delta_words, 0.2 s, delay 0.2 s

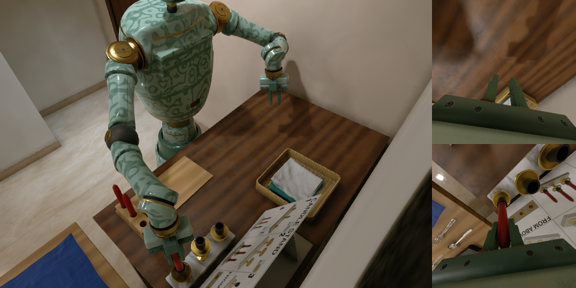R -122 716 280, 8 98 -20, 95 -1 31, 20. L 238 718 943, 15 98 -13, 95 -18 -25, 24. Base. Camera 897, -2 72 69, 100 2 0

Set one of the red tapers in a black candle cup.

R down 12 away 1 tipaway 0 close 3 L near 1 B500500500
